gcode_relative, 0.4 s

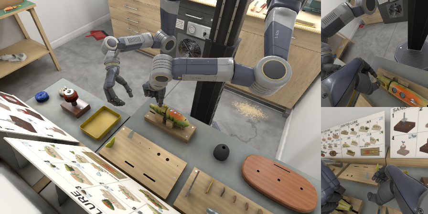R 482 -181 986, 0 75 -67, 100 0 0, 38, tips 15 20 124, 21 73 125, 4 73 125, -13 74 121, -28 76 110. L 413 -63 976, 11 16 -98, 58 79 20, 4, tips 15 -32 124, 16 -59 125, 7 -44 66, -10 -41 59, -22 -41 54. Base. Camera 878 237 1569, -56 -35 -75, -55 84 2

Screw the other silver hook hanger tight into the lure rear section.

T1 G91 G1 X0.0 Y0.0 Z0.0 A0.0 B0.0 C0.0 S38.4
T2 G91 G1 X0.9 Y0.5 Z0.1 A1.4 B-1.1 C45.7 S5.8
T2 M100 (thumb) -0.1 -1.2 0.1
T2 M100 (index) 0.0 -1.0 0.1
T2 M100 (middle) 0.1 -1.4 5.1
T2 M100 (ring) 0.1 0.3 1.8
T2 M100 (little) 0.0 1.6 0.9
